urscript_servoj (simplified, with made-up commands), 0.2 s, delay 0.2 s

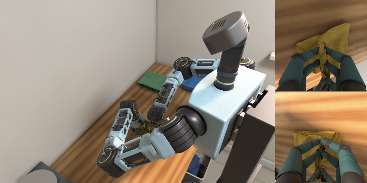R joints 77 -5 -108 99 75 -89 6, 280 54 84, 4 -22 -98, -20 95 -22, 0, tips 18 -10 128, 19 6 127, -19 8 128, -19 -8 128. L joints 43 38 -65 106 68 -80 146, 398 71 75, -9 -30 -95, -1 -95 31, 1, tips 19 11 128, 19 -6 128, -19 -8 128, -19 8 128. Torso joints 743. Base. Camera -160 620 987, 56 -53 -63, -71 -70 -4
right: servoj([1.3363, -0.0826, -1.8828, 1.7281, 1.3091, -1.5483, 0.1002])
right: rq_move(255)
right: set_thumb([0.018, -0.010, 0.128])
right: set_index([0.019, 0.006, 0.127])
right: set_middle([-0.019, 0.008, 0.128])
right: set_ring([-0.019, -0.008, 0.128])
left: servoj([0.7513, 0.6669, -1.1372, 1.8456, 1.1805, -1.3896, 2.5548])
left: rq_move(252)
left: set_thumb([0.019, 0.011, 0.128])
left: set_index([0.019, -0.006, 0.128])
left: set_middle([-0.019, -0.008, 0.128])
left: set_ring([-0.019, 0.008, 0.128])
set_torso([0.743])
set_base([0.000, 0.000, 0.0000])

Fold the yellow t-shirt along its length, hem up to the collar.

right: servoj([1.2566, -0.2456, -1.9230, 1.5158, 1.2867, -1.5366, 0.0763])
right: set_thumb([0.018, 0.014, 0.113])
right: set_index([0.019, -0.027, 0.101])
right: set_middle([-0.019, -0.028, 0.100])
right: set_ring([-0.019, 0.028, 0.100])
left: servoj([0.6727, 0.8107, -1.1388, 1.8870, 1.1993, -1.2450, 2.4248])
left: rq_move(255)
left: set_thumb([0.019, -0.015, 0.113])
left: set_index([0.019, 0.028, 0.100])
left: set_middle([-0.019, 0.028, 0.100])
left: set_ring([-0.019, -0.028, 0.100])
set_base([0.000, 0.000, -0.0003])
